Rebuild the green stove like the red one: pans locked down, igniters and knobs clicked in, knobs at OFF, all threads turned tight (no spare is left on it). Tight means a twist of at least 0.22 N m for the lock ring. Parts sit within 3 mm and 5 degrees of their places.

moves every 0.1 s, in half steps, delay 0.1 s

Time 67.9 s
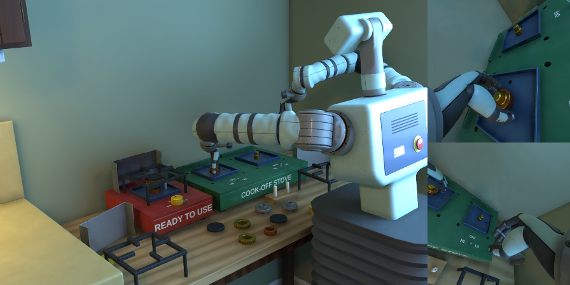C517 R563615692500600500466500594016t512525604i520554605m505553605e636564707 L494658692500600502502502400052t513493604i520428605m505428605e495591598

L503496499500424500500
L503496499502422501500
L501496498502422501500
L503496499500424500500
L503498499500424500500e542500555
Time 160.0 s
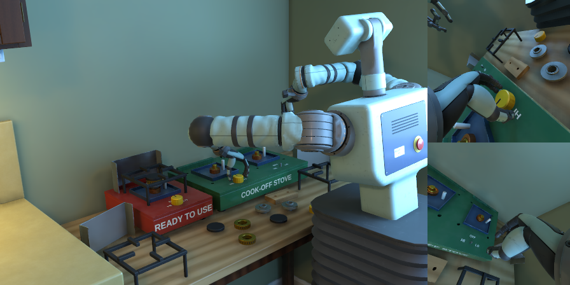C517 R564615692500600500466500594013t513521604i513558605m505536562e634575710 L515657667503600501415503447050t513492604i520429605m506429606e490593587

L503430499
L501420498
L504414498
L504412498
L501416498
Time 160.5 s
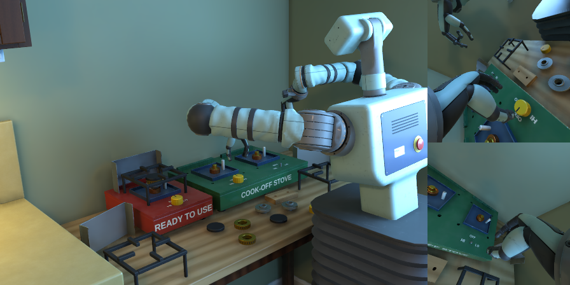C517 R564615692500600500466500594013t513521604i513558605m505536562e635575710 L515636667503600502415503447050t513492604i520429605m506429606e490583584

L501426498
L503440499
L503458499e502494504
L501474498e501504503
L501486498
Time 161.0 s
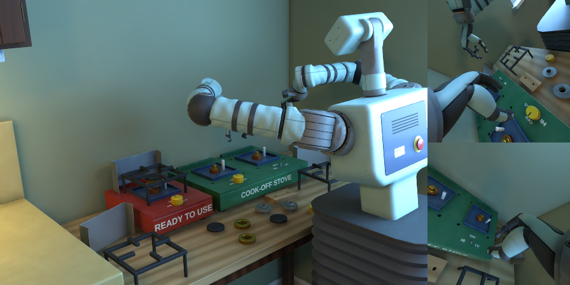C517 R564615692500600500466500594013t513521604i513558605m505536562e634575710 L515620667503600502415503447050t513492604i520429605m506429606e490576583

hold
hold
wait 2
B499502500
B497510500
B493522500
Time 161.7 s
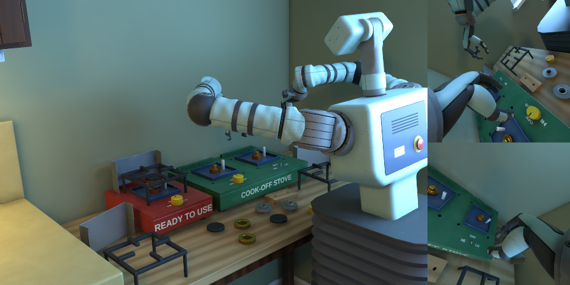C517 R563615691499600500466500594013t513521604i513558605m505536562e634575710 L515620667503600501415503447050t513492604i520429605m506429606e490576583

B490534500
B486544501
B484552501
B483556500
B482557500
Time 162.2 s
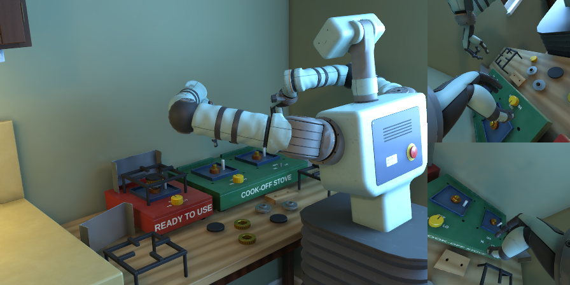C517 R550614670500600500466500594013t513521604i513558605m505536562e622575692 L501619646503600502416503447050t513492604i520429605m506429606e478576565

B482555501
B485550501
B487542500
B490532500
B494520501
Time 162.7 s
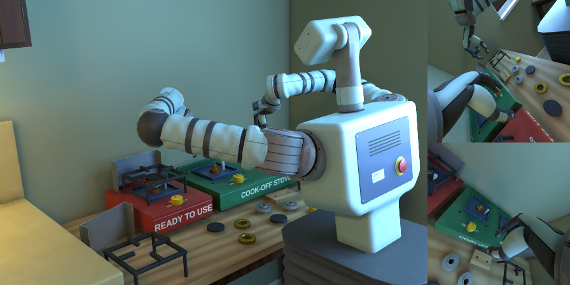C517 R534614646500600501466500594013t513521604i513558605m505536562e606575667 L485620621503600502416504447050t513492604i520429605m506429606e462576540

hold
hold
hold
hold
hold
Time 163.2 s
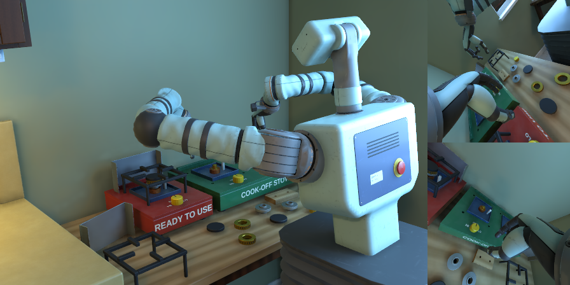C517 R533615645499600500466500594013t513521604i513558605m505536562e604575663 L485620620503600501416503446050t513492604i520429605m506429606e460576536

hold
hold
hold
hold
hold
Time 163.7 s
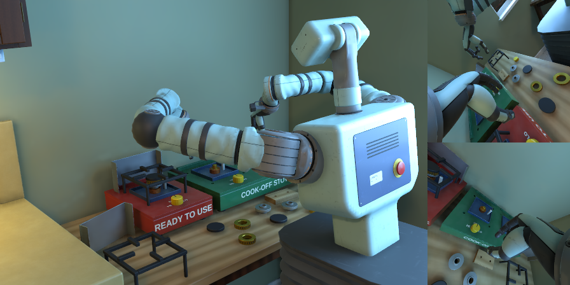C517 R532615644500600500466500594013t513521604i513558605m505536562e603575663 L484620619503600502416503446050t513492604i520429605m506429606e459576535

hold
Rt500496501i500505501m500500505
Rt500486502i500516502m499503519
Rt500476500i503524500m498522536
Rt500473498i505523498m499545537
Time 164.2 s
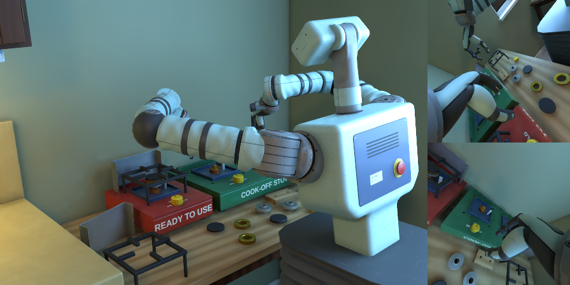C517 R532615644500600500466500594026t513513606i513568607m505537574e603575663 L484620619503600502416503446050t513492604i520429605m506429606e459576535

Rt500480497i505517497m501546523
Ri505509498m502535507
hold
hold
R506492499500494500500t500503501i500497501m500495500
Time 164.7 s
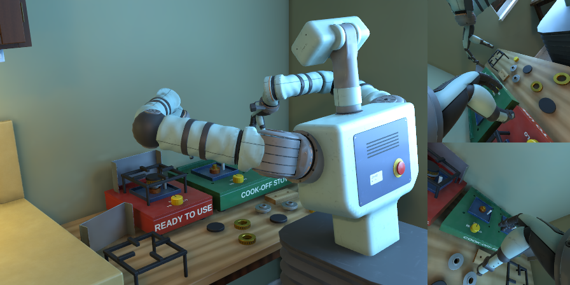C517 R532615644500600500466500594081t513490603i520589604m505588605e603575663 L484620619503600501416503446050t513492604i520429605m506429606e460576535

R509488501500488500500t500508501i500491501m500494500
R510492507502482501500t500510501i500490501
R513498509502476501500t500506500i500495500m500495500
R518506512500470500500t500501500i500501500m500499500
R523510516500466500500t500506501i500498500m500495500
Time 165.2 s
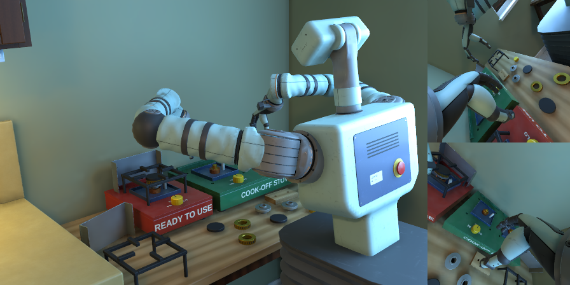C517 R535614646499600501451499587069t513499604i520580606m505581605e608579664 L484620619503600502416503446050t513492604i520429605m506429606e459576535

R526516518500466500500t500501500i500498500m500498500e555568508
R530520520500466500500t500508500i500497500m500496500e557570502
R533524523502466501500t501515500i500494501m500493500
R536526522502466501500t500498500i500501500m500500501
R539530524502466501500m500502500
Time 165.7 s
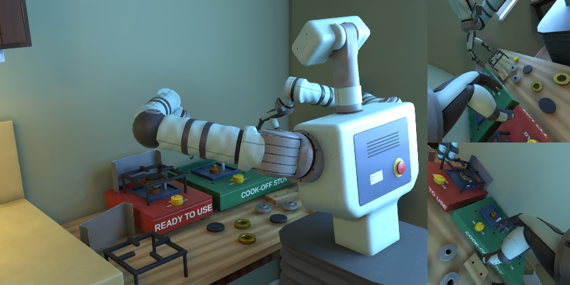C517 R542620652499600500425499566054t513509605i520576606m505575605e624596666 L484620619503600502416503446050t513492604i520429605m506429606e460576535

R542534524502464501500i500503499
R549538521503464499500
R553540519501466498500e577544472
R556544514500466500500
R556550509500466500500
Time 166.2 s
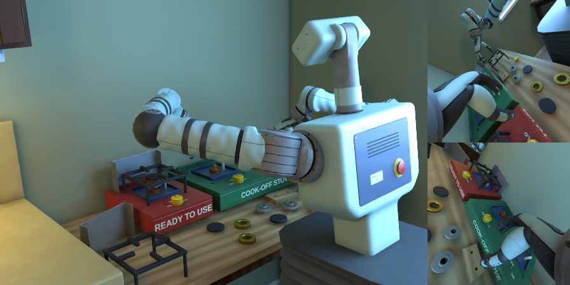C517 R555631658498600500407498538065t513500605i520578605m505579605e646609660 L484620619503600501416503446050t513492604i520429605m506429606e460576535

R557554502500466500500
R556558492500466500500
R555560469501466498500e553534454
R554560449501468498500
R549560439500472500500
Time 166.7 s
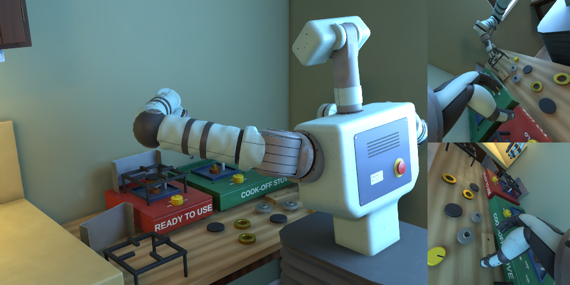C517 R571647655497600500400497506066t513500605i520578605m505579605e665617647 L484619619503600501416503446050t513492604i520429605m506429606e460576536

R541562436500474500500
R532560447500476500500
R521554461500478500500e511536466
R510544478501482498500
R504530491501488498500
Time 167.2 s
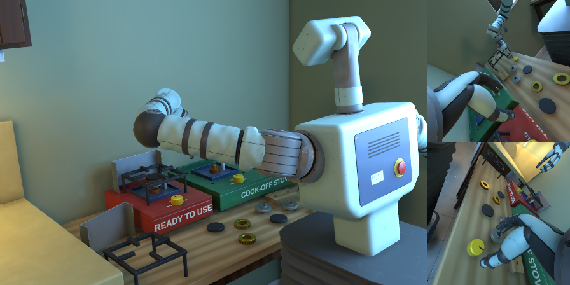C517 R579664641496600499402496483066t513500605i520578605m505579605e675626634 L484620619503600501416503446050t513492604i520429605m506429606e460576536

R501514496500494500500
R501502496
hold
hold
hold
hold
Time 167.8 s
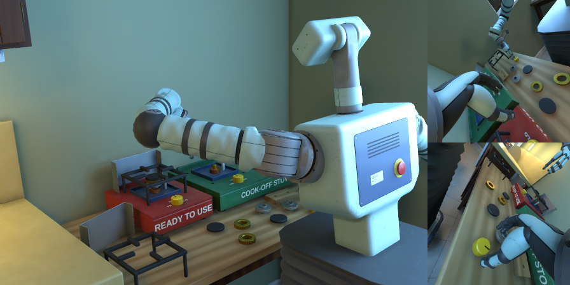C517 R580667640496600499402496479066t513500605i520578605m505579605e674629633 L484620619503600501416503446050t513492604i520429605m506429606e460576536

hold
R500498500
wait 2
R499496497
hold
R501506496t500503500i500494500m500495500
R500522493
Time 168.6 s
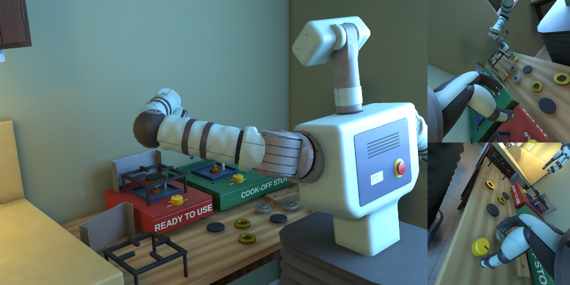C517 R579667641496600499402496479065t513500605i520578605m505578605e674629633 L484620619503600501416503446050t513492604i520429605m506429606e460576536

R500532493m500495500
R501536496t500503499i500495500m500495500
R499534497i500495500m500495500
R501524498t500504500i500495500m500495500
R501514498t500505500i500495500m500495500
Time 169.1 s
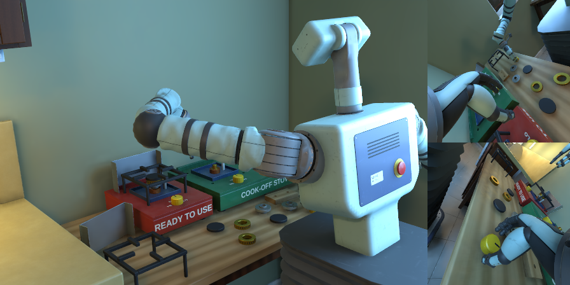C517 R579677640496600499402496479052t513505604i520569605m505570605e673634629 L484620619503600501416503446050t513492604i520429605m506429606e460576536

R501504498t500506500i500495500m500495500
Rt500505500i500495500m500495500
Rt500505500i500495500m500495500
Rt500505500i500495500m500495500
Rt500505500i500495500m500495500
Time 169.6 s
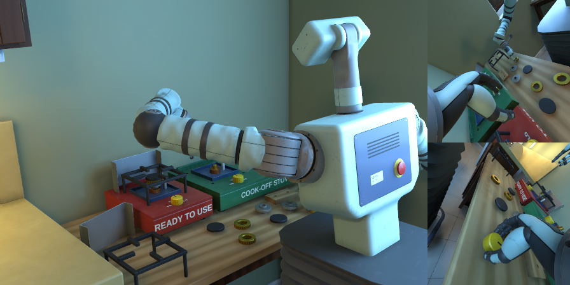C517 R579678640496600499402496479038t513512604i520562605m505563605e673635628 L484620619503600501416503446050t513492604i520429605m506429606e460576536

Rt500504500i500495500m500495500
Rt500501500i500499500m500499500
Rt501516497i499494498m500494497
Rt503531491i498487496m500487495
Rt504540484i498482494m499482492
Rt504538485i498482494
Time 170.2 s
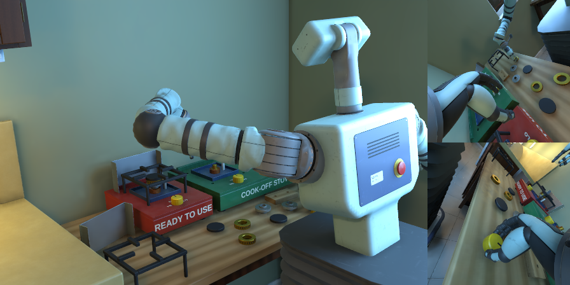C517 R579678640496600499402496479031t513516604i520559605m505559605e673635628 L484620619503600501416503446050t513492604i520429605m506429606e460576536

Rt504538484i498480493m499480492
hold
hold
hold
hold
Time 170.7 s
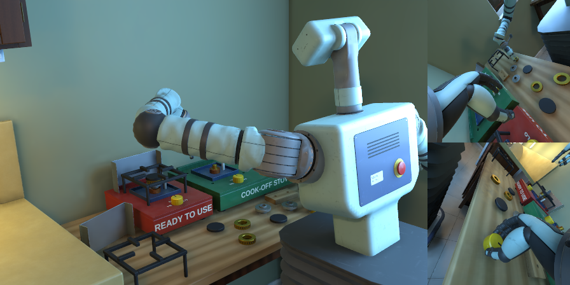C517 R579678640496600499402496479029t514517604i520558605m504559605e673635628 L484620619503600501416503446050t513492604i520429605m506429606e460576536

R500488500
R500476500498498499500e495494511
R497464508498496499500
R493454517500494500500t502537484
R487442537502490501500
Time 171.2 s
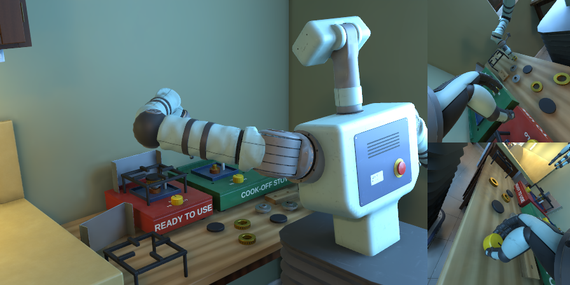C517 R579672641497600499403497477029t514517604i520558605m504559605e673633631 L484619619503600501416503446050t513492604i520429605m506429606e460576536

R482438555500486500500
R476440571500482500500
R471446582500480500500e443476555
R468454590500480500500e433486551
R467460591502480501500
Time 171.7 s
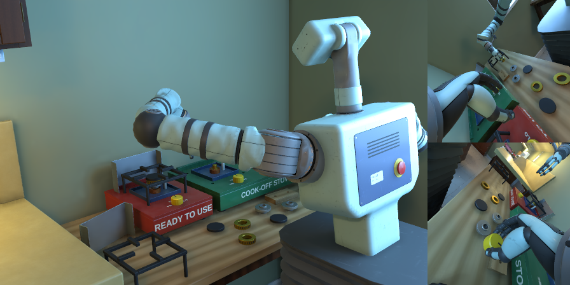C517 R572657660497600498408497462029t513517604i520558605m504559605e664623645 L484619619503600501416503446050t513492604i520429605m506429606e460576536

R467468594502480501500
R466474596500480500500
R465482597503480499500
R466486596503480499500
R471492585503482499500
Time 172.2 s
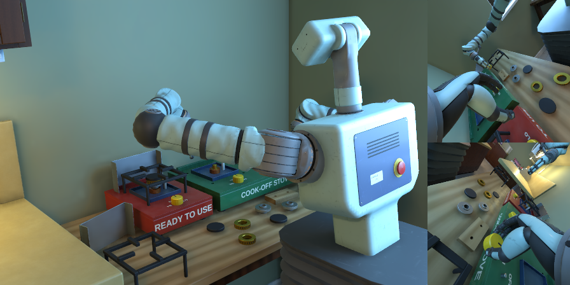C517 R563651688497600497417496444029t513517604i520558605m504559605e641618658 L484620619503600501416503446050t513492604i520429605m506429606e460576536

R474500570503486499500
R482506548503490499500t501537484i497480493
R491508528503494499500
R498506511
hold
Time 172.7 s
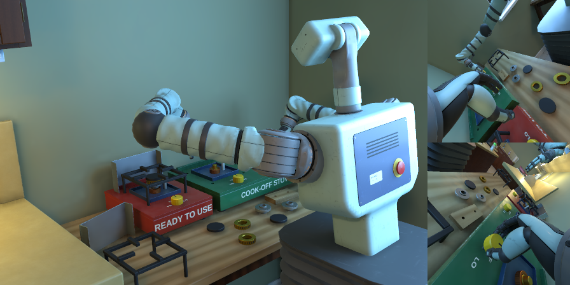C517 R558652703497600497424495435029t511517604i519558605m503560605e618612663 L484620619503600501416503446050t513492604i520429605m506429606e460576535

hold
hold
R502498497501500498500
hold
R502500497
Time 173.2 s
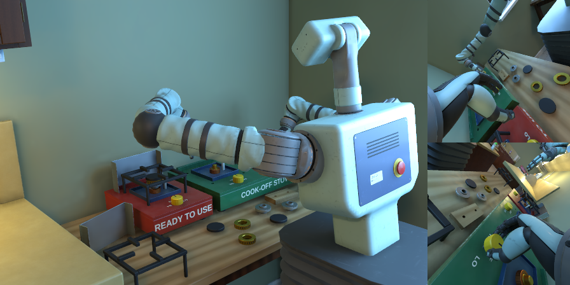C517 R558652703498600497424497435029t511517604i519558605m503560605e618612663 L484620619503600501416503446050t513492604i520429605m506429606e460576535

R505506493502504501500
R503510492502506501500
R502510494
R501510496
R502512497t505538484m501479491
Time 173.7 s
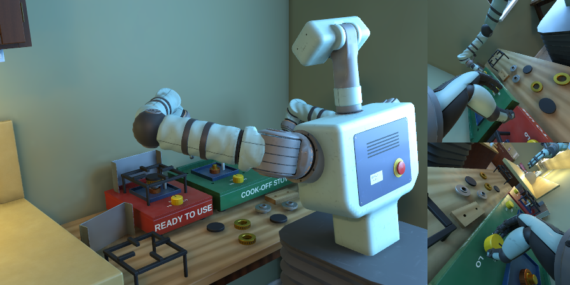C517 R558655702497600498422497437029t511517604i519558605m503560605e620614662 L484619619503600501416503446050t513492604i520429605m506429606e459576535

R501512498
R501508498
R499502497t505535486i498482494m500481492
R499500497t504532488i499484495m500483493
Rt504533488i499483495m500482493
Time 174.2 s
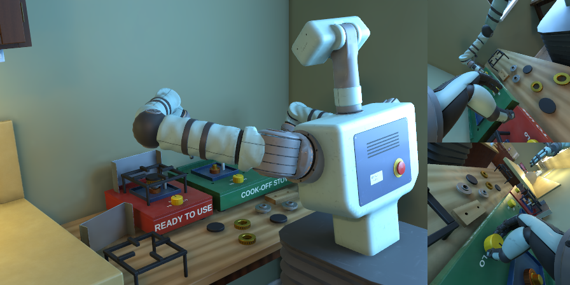C517 R558658702497600498422497437029t511517604i519558605m505560605e619615662 L484619619503600501416503446050t513492604i520429605m506429606e460576535

Rt505536485i498481494m500481492
Rt505538484i497481493m499480491
R502500497501504498500
R502500497500512500500
R499504497500514500500
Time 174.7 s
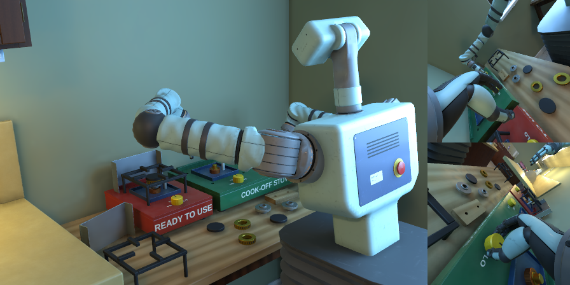C517 R559658702498600499420497439028t511517604i520556605m504559605e620616662 L484620619503600501416503446050t513492604i520429605m506429606e460576536

R499510497
R499516497
R501524498
R501526498
hold
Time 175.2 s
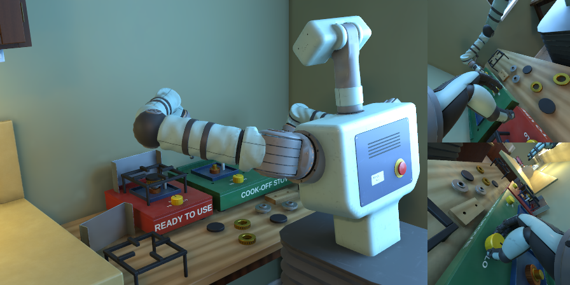C517 R559659702497600499418497444027t511517604i520555604m504558604e621617661 L484619618503600502416503446050t513492604i520429605m506429606e460576536

R500522500
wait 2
R500514500
R500506500t505538484i498484495m501483494
R501500498
R501496498
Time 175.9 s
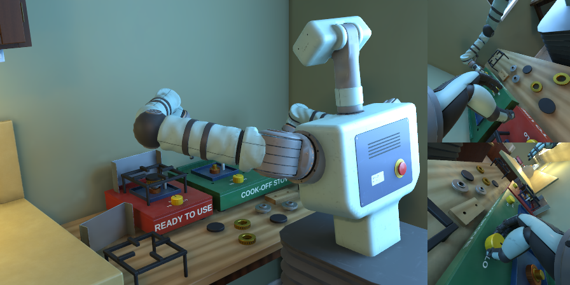C517 R558659702498600499418498443027t513517604i520555604m504558604e621617661 L484620619503600502416503446050t513492604i520429605m506429606e460576536

R501494498
R502492497i497483494m499481492
hold
hold
R501496496500500500500t501520495i498491498m499490497
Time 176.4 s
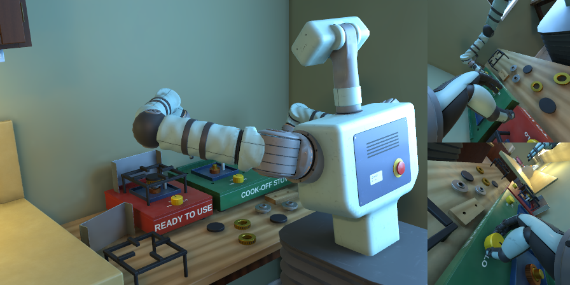C517 R558659702498600498418497443027t513518604i521556605m506559605e622617661 L484620619503600501416503446050t513492604i520429605m506429606e459576535

R501498496t499500500i499500500m499500500
Rt500499500i500501500m500501500
R502496497t500499500i500502500m500502500
R501482498t501499500i500502500m501502500
R502468494500502500500t501498500i500503500m500502500
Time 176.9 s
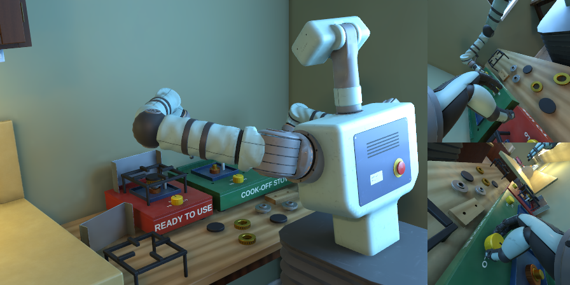C517 R558659702498600498418497443032t513515604i521558605m506561605e621617661 L484619619503600501416503446050t513492604i520429605m506429606e459576535

R502462472500508500500t500493499i499509500m500508500
R502466448500518500500t500489499i499514500m500513500
R501478423500526500500t499486500i499517500m500517500
R502492405500530500500t499485500i499518500m499518500
R504502399499532502500t500486500m499515500
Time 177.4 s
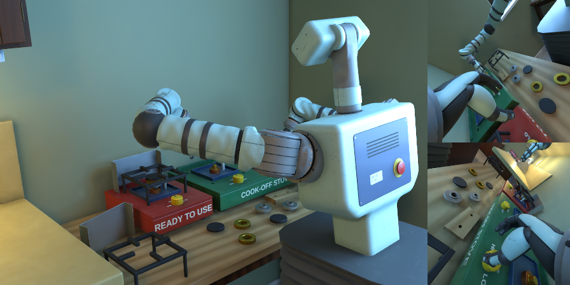C517 R558651692498600500411498454056t513505604i521572605m506574605e634617660 L484619619503600501416503446050t513492604i520429605m506429606e459576535

R504508399497532501500m499508499
R501512399497532501500i500504500m500503500e550518476
R500516401497532501500e541520475
R502522402497532501500e533522476
R503528407499530502500e524528475
